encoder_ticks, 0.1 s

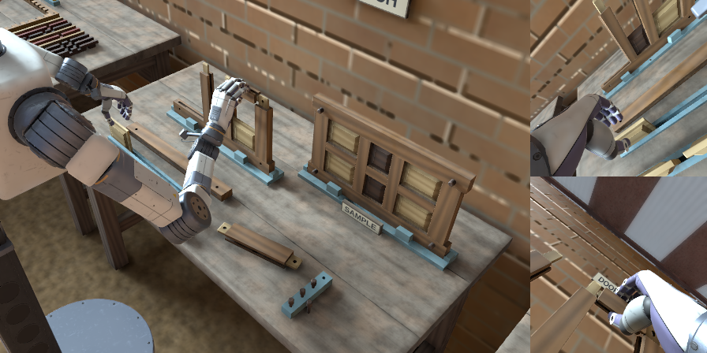R joints 31 19 -59 77 -112 -56 129, 663 -50 265, 99 12 2, -4 14 99, 22, tips 15 27 124, 20 64 125, 4 63 125, -12 61 121, -28 61 109. L joints 46 71 -82 130 20 -59 75, 421 258 120, 0 0 -100, -100 5 0, 36, tips 15 -22 124, 21 -72 125, 4 -72 126, -13 -73 121, -28 -74 109. Torso joints 740. Base. Camera -209 -1052 1098, 52 54 -66, 72 -69 1
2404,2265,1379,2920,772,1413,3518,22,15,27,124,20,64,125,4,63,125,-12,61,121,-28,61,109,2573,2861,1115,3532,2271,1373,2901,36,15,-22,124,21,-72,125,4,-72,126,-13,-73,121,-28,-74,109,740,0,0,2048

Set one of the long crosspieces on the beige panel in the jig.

2404,2261,1373,2903,765,1402,3530,7,14,52,116,20,48,120,4,56,122,-12,56,120,-27,61,109,2573,2861,1115,3532,2271,1373,2901,36,15,-21,124,21,-72,125,4,-73,125,-13,-73,121,-28,-74,109,740,0,0,2048
